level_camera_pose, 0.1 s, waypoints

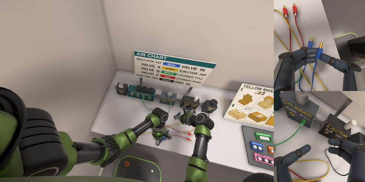R 330 850 367, 17 71 69, 90 -40 19, 40, tips 0 -29 129, 12 28 130, -12 28 131. L 181 916 197, 40 91 -12, -57 14 -81, 5, tips 0 9 126, 12 -13 132, -12 -13 130. Base. Camera 964, 0 84 54, 100 0 0
R583713342517571569590460519040t500500500i500500500m500500500 L545729299540591488443514419005t500500500i500500500m500500500 B500500500

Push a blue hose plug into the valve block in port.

R582712342516572568590461519040i500499500 L535722310548586517475532409000t500485490i500516489m500515492
